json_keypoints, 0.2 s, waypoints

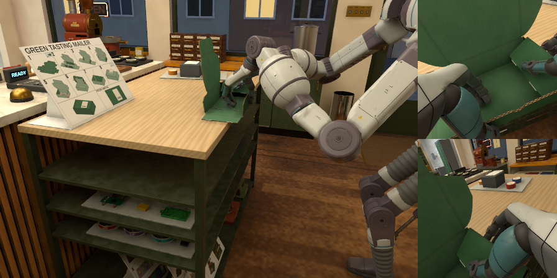R 755 -104 909, 59 36 -72, 52 -85 0, 50, tips 37 20 153, 30 90 154, 6 92 154. L 696 58 890, -18 -25 -95, -98 -1 19, 50, tips 22 -19 153, 30 -89 155, 7 -90 152. Base. Camera 469 1294 1240, 26 -88 -39, -96 -29 1
{"right": {"points": [684.3, -147.4, 995.5, 736.6, -74.3, 908.6, 773.4, -134.3, 908.7], "thumb": [37.3, 20.2, 152.9], "index": [30.0, 90.0, 154.4], "middle": [5.8, 91.8, 153.9]}, "left": {"points": [718.0, 88.3, 1003.8, 661.8, 57.3, 896.5, 730.4, 58.2, 883.2], "thumb": [21.6, -19.4, 153.2], "index": [29.6, -89.0, 154.8], "middle": [7.0, -90.3, 152.4]}, "base": [0.0, 0.0, 0.000]}

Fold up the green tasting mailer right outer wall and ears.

{"right": {"points": [691.3, -150.0, 983.1, 746.2, -85.5, 894.0, 773.6, -131.6, 893.7], "thumb": [22.2, 32.7, 151.9], "index": [30.0, 87.6, 153.9], "middle": [5.8, 90.4, 153.9]}, "left": {"points": [721.5, 88.9, 995.0, 662.9, 57.7, 889.0, 731.5, 58.8, 874.1], "thumb": [21.3, -21.1, 153.1], "index": [29.6, -88.9, 154.8], "middle": [6.1, -93.8, 154.8]}, "base": [-0.1, 0.0, 0.000]}
